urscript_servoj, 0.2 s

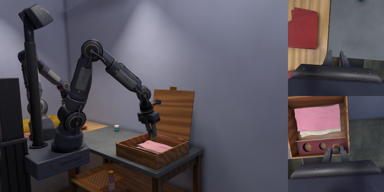R joints 7 10 -31 112 -2 35 -39, 380 -437 163, 26 0 -97, 0 -100 0, 26. L joints -21 2 -43 124 -20 35 -10, 364 349 178, 26 1 -97, 0 -100 -1, 25. Torso joints 507. Base. Camera -480 -1206 494, 72 69 -12, 69 -72 -3
servoj([0.1298, 0.1749, -0.5452, 1.9512, -0.0346, 0.6177, -0.6755]) # right
rq_move(195) # right
servoj([-0.3634, 0.0336, -0.7565, 2.1579, -0.3473, 0.6022, -0.1821]) # left
rq_move(197) # left
set_torso([0.507])
set_base([0.000, 0.000, 0.0000])

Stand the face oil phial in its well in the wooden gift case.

servoj([0.1565, 0.1979, -0.5383, 1.9666, -0.0053, 0.5797, -0.7111]) # right
rq_move(254) # right
set_base([0.000, 0.000, -0.0001])
